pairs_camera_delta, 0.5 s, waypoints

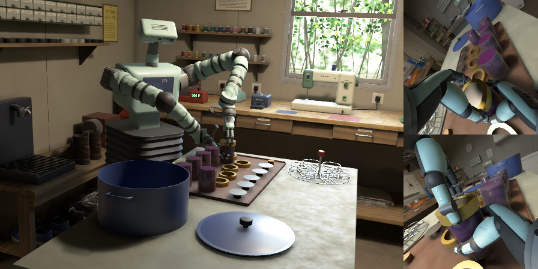R 124 95 1961, 88 44 -20, -31 20 -93, 56, tips 13 3 105, 20 71 105, 6 73 105. L 117 33 1951, -4 97 22, -16 -23 96, 69, tips 13 1 105, 20 -81 106, 5 -81 105. Base. Camera 571, 5 -97 -23

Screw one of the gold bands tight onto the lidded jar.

R: position x=+0 y=+0 z=+0 rotation rx=+0.1 ry=+0.0 rz=+0.0 grip=-15 thumb thumb_x=+1 thumb_y=+22 thumb_z=+0 index index_x=-1 index_y=-14 index_z=-1 middle middle_x=-1 middle_y=-16 middle_z=-3 | L: position x=+1 y=+0 z=-1 rotation rx=+0.2 ry=+0.3 rz=+0.5 grip=+11 thumb thumb_x=+0 thumb_y=+10 thumb_z=-1 index index_x=+0 index_y=-7 index_z=-1 middle middle_x=+1 middle_y=-8 middle_z=+0 | base forward=+0 left=+0 turn_left=+0.0
